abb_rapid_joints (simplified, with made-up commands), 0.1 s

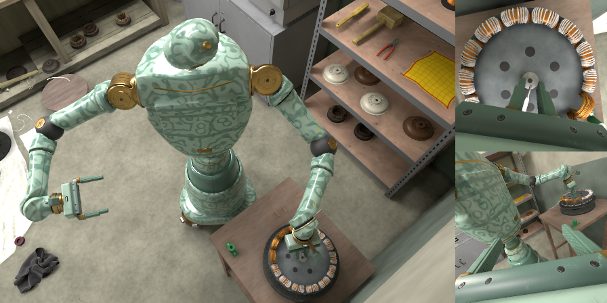R joints 24 72 -25 86 -71 122 -131, 350 -345 320, -22 96 -18, 97 20 -13, 110. L joints 50 41 -50 82 77 -96 -114, 560 327 121, 27 5 -96, 14 -99 -2, 21. Torso joints 403. Base. Camera 809 109 1380, -48 -1 -88, 6 100 -5
T_ROB_R: MoveAbsJ [24.3,71.6,-24.5,85.8,-70.5,122.3,-130.8], v10, fine, tool0;
T_ROB_R: g_MoveTo 110.0;
T_ROB_L: MoveAbsJ [50.2,41.5,-49.6,82.2,76.7,-96.1,-114.0], v10, fine, tool0;
T_ROB_L: g_MoveTo 21.5;
Set_torso [402.8];
Set_base [0.0,0.0,0.0];

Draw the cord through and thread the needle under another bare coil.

T_ROB_R: MoveAbsJ [24.2,71.7,-24.5,85.9,-70.4,122.2,-130.8], v10, fine, tool0;
T_ROB_L: MoveAbsJ [49.0,43.4,-49.6,86.1,77.4,-97.1,-111.6], v200, fine, tool0;
